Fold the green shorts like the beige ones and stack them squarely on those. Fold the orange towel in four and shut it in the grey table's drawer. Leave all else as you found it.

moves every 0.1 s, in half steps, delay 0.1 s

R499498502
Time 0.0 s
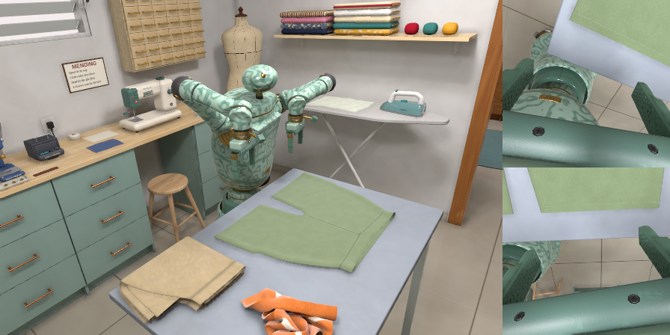C525 R486640536500600500453500412110e430570579 L541656625500600500453500412110e586594682

R475492491498502499500e475516503
R439480477495504497500e440544504
R415472467495506497500e424564508 L497498501
R407470464494506498500e429570507
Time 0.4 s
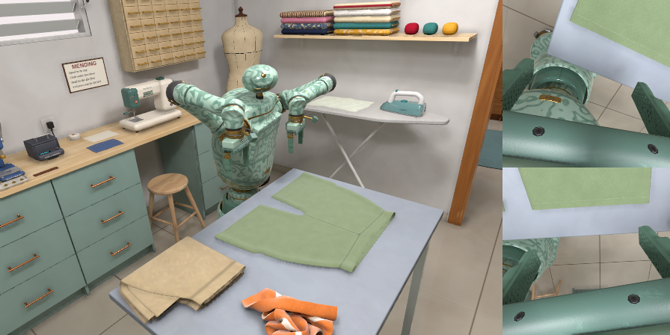C525 R477637532502600498451499413110e424574580 L541657624500600500453500412110e586594682

R408470465493506500500e437570505
R408468465491506499500e447566504
R408470465492506497500e461552508
R408470465494506498500e474530514
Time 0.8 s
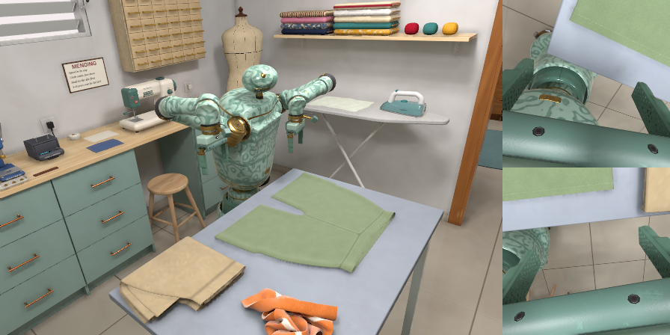C525 R458631525504600493447496415110e410589581 L541656625500600500453500412110e586594682

R408470465494506498500e483516515
R407468464493506500500e489512514
R407470464493506500500e493510507
R408470465494506498500e494510501
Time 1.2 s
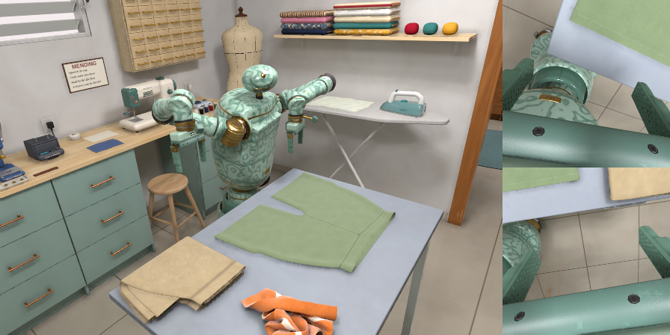C525 R437624516505599488443493418110e405595584 L541657625500600500453500412110e586595682

R408470465492506497500
R407470464492506497500
R407468464493506500500
R408468465493508500500
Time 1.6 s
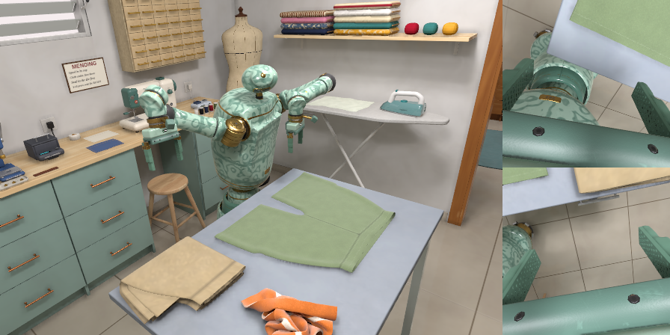C525 R419619509508598484440491420110e405596583 L541656625500600500453500412110e586594682

R408470465491508499500
R407470464492506497500
R422476469494504498500
R448484481496504500500
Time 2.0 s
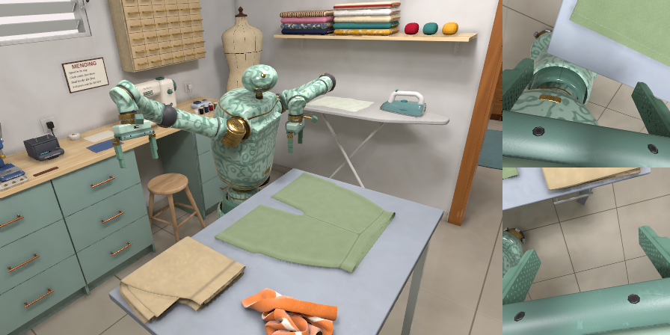C525 R400612502509597479437489423110e409595576 L541656625500600500453500412110e586594682

R465488487
R470488488496502502500
R468486487496502502500
R468486487496504500500
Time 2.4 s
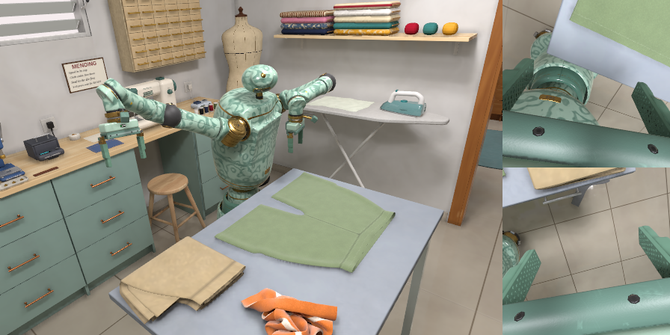C525 R392609498508597476435487425110e417593566 L541656625500600500453500412110e586594682

R477496492e563486446
hold
hold
hold
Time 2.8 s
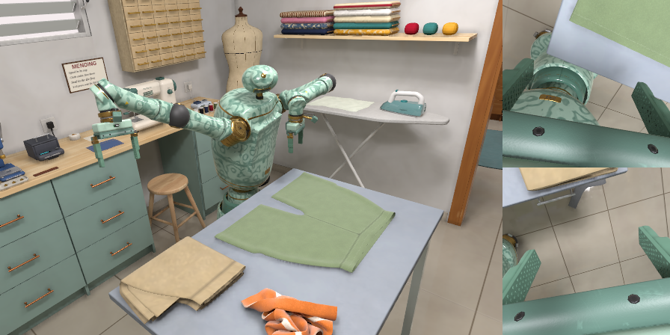C525 R389609497509596475434486426110e425591560 L541656624500600500453500412110e586594682

hold
hold
hold
hold
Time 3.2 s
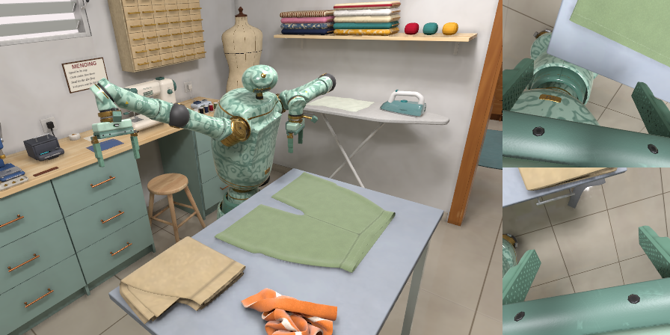C525 R389609497508596475434486426110e425591560 L541656625500600500453500412110e586594682

R500498500
Re496500502
hold
hold
hold
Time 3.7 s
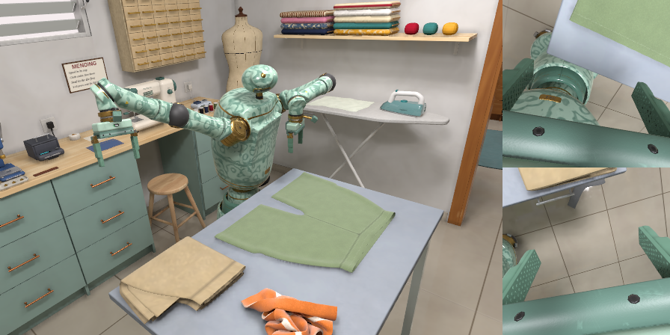C525 R389609497508596475434486426110e424591560 L541656625500600500453500412110e586594682

B499497502
B498492505
B497487507
B496482510
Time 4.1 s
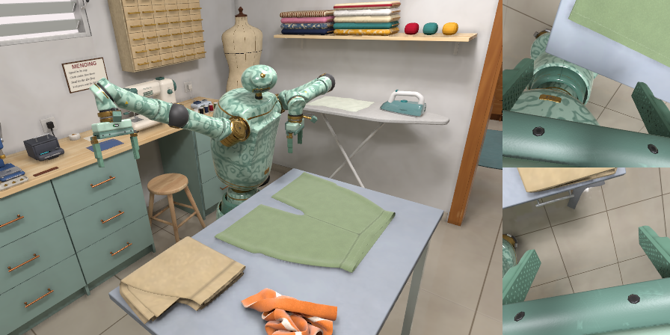C525 R389609495509596475435486425110e424591558 L540656624500600500454500411110e585594681

B495476513
B494472516
B494468518
B493464520
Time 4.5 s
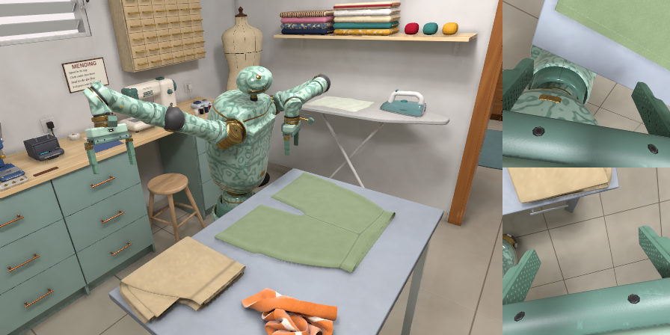C525 R390609483510596475438486423110e422591549 L535656618500600500457500410110e579594678

B492461522
B492459523
B491457524
B491456525
